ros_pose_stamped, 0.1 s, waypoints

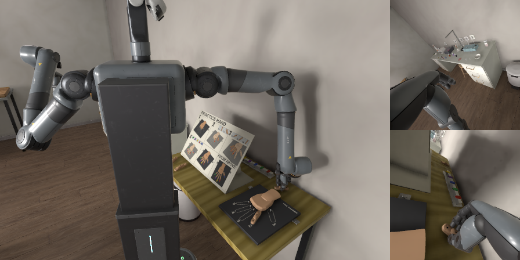R 82 -621 21, -1 0 -100, 99 -16 -1, 13, tips 16 31 123, 25 61 125, 6 61 124, -13 40 63. L 374 450 440, 0 0 -100, -100 0 0, 96, tips 17 13 122, 29 -106 123, 6 -107 125, -18 -107 121. Base. Camera -716 -105 716, 91 -9 -42, -10 -99 0
right_pose: {position: {x: 0.0818, y: -0.6212, z: 0.0212}, orientation: {x: -0.760, y: -0.649, z: 0.002, w: 0.004}}
right_gripper: {position: 0.0131}
right_thumb: {thumb_x: 0.0164, thumb_y: 0.0313, thumb_z: 0.1231}
right_index: {index_x: 0.0247, index_y: 0.0606, index_z: 0.1248}
right_middle: {middle_x: 0.0056, middle_y: 0.0613, middle_z: 0.1243}
right_ring: {ring_x: -0.0132, ring_y: 0.0405, ring_z: 0.0634}
left_pose: {position: {x: 0.3736, y: 0.4499, z: 0.4405}, orientation: {x: 0.707, y: -0.707, z: 0.000, w: 0.000}}
left_gripper: {position: 0.0960}
left_thumb: {thumb_x: 0.0169, thumb_y: 0.0126, thumb_z: 0.1220}
left_index: {index_x: 0.0291, index_y: -0.1060, index_z: 0.1235}
left_middle: {middle_x: 0.0056, middle_y: -0.1069, middle_z: 0.1246}
left_ring: {ring_x: -0.0180, ring_y: -0.1070, ring_z: 0.1210}
base: {forward: 0.0000, left: 0.0000, turn_left: 0.000}

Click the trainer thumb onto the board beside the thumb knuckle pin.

right_pose: {position: {x: 0.0819, y: -0.6206, z: 0.0378}, orientation: {x: -0.766, y: -0.643, z: 0.001, w: 0.005}}
right_gripper: {position: 0.0002}
right_thumb: {thumb_x: 0.0207, thumb_y: 0.0622, thumb_z: 0.1099}
right_index: {index_x: 0.0237, index_y: 0.0436, index_z: 0.1180}
right_middle: {middle_x: 0.0056, middle_y: 0.0461, middle_z: 0.1171}
right_ring: {ring_x: -0.0132, ring_y: 0.0405, ring_z: 0.0621}
left_pose: {position: {x: 0.3736, y: 0.4501, z: 0.4404}, orientation: {x: 0.707, y: -0.707, z: 0.000, w: 0.000}}
base: {forward: -0.0001, left: 0.0000, turn_left: -0.001}
